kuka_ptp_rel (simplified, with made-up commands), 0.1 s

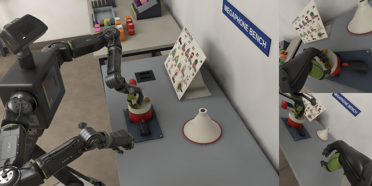R joints 61 75 -60 121 85 -45 -1, 447 -223 203, 14 15 -98, 70 68 21, 19, tips 15 30 124, 24 64 125, 6 64 125, -10 40 66, -21 39 59. L joints 94 34 -108 118 59 -101 135, 441 169 125, 0 -1 -100, -65 -76 1, 30, tips 15 -24 124, 24 -70 125, 6 -69 125, -10 -40 66, -21 -39 60. Torso joints 453. Base. Camera 683 -1133 1163, -13 80 -59, 99 10 -8

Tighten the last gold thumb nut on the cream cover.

R: GRIP(19.7)
L: GRIP(29.0)
L: SET_thumb({thumb_x 0.0, thumb_y -1.8, thumb_z 0.0})
L: SET_index({index_x -0.1, index_y 2.1, index_z -0.2})
L: SET_middle({middle_x 0.0, middle_y 0.9, middle_z 0.2})
